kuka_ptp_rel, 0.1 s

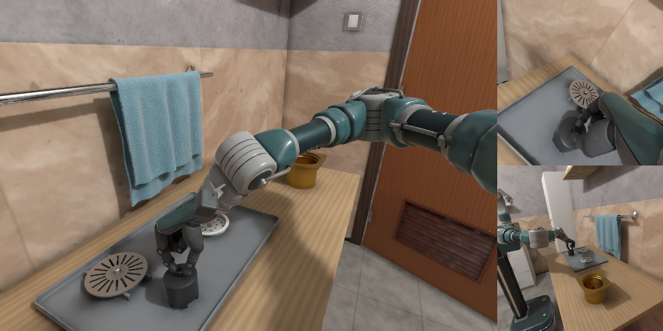R joints 87 51 -96 119 -125 59 -114, 515 -66 72, -5 13 -99, 97 25 -1, 1, tips 15 35 124, 16 59 125, 7 44 71, -10 40 62, -21 40 56. Torso joints 596. Base. Camera 245 181 418, 45 -80 -40, -87 -50 2

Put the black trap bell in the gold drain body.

PTP_REL {A1 0.92, A2 0.38, A3 0.59, A4 0.42, A5 1.00, A6 1.18, A7 0.45}
GRIP(0.3)
SET_index({index_x 0.0, index_y -1.1, index_z -0.4})
SET_ring({ring_x 0.0, ring_y 0.0, ring_z -1.3})
SET_little({little_x -0.1, little_y -0.2, little_z -0.9})
